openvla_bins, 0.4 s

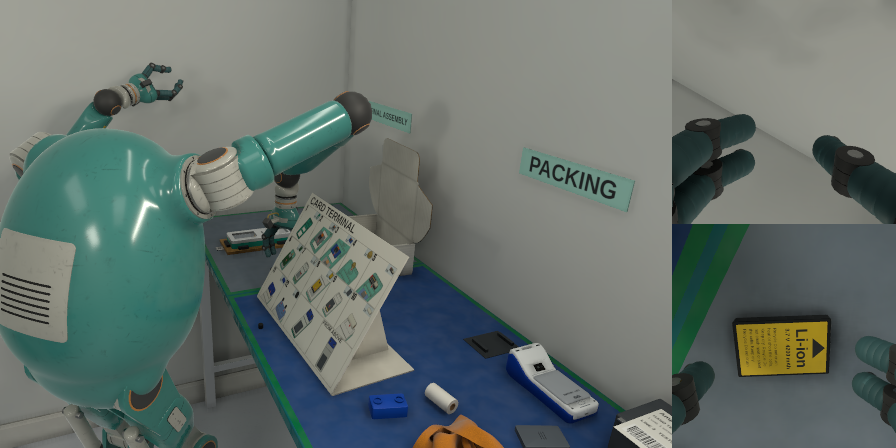R -143 88 1465, -6 93 36, -84 -24 49, 81, tips 0 -50 145, 12 49 146, -12 48 147. L -502 -449 1610, 54 -48 68, -56 -82 -13, 33, tips 0 26 146, 12 -24 147, -12 -25 147. Base. Camera 659, 4 -93 -35

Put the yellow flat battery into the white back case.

127 148 135 127 132 128 164 128 128 128 128 128 128 128 128 128 128 128 128 128 128 128 67 128 128 128 128 128 128 128 128 128 128 128 128
